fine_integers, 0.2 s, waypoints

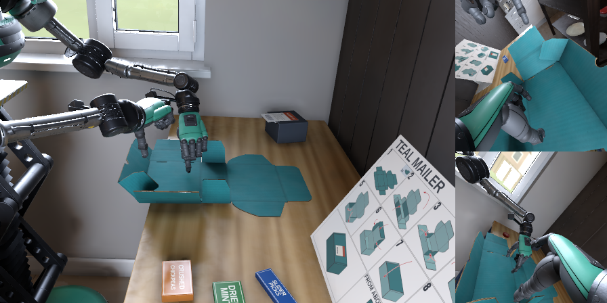R 428 -46 1029, 19 49 -85, 33 78 53, 96, tips 15 -12 123, 23 101 126, 6 107 125, -10 40 66, -22 39 60. L 493 90 886, 1 0 -100, -21 98 0, 45, tips 16 -5 123, 15 -86 125, 6 -44 74, -10 -40 66, -21 -39 60. Base. Camera 562 -953 1419, 4 90 -43, 100 -2 5
42844,-4551,102912,5724,28741,8272,9600,1538,-1227,12301,2343,10144,12566,622,10650,12532,-1013,4005,6583,-2169,3932,5980,49287,9033,88598,-3376,31105,47,4525,1613,-467,12348,1547,-8630,12452,631,-4354,7449,-1004,-3990,6631,-2099,-3881,5971,0,0,0

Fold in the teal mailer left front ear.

43878,-3790,102265,4926,29695,6114,9600,1543,-1226,12309,2322,10550,12423,639,10584,12517,-1015,4010,6567,-2147,3933,5982,48610,9870,93320,-4210,31167,-283,3678,1567,-1357,11026,1595,-8049,11111,632,-4357,7480,-1015,-4033,6604,-2077,-3917,5885,9,3,-4
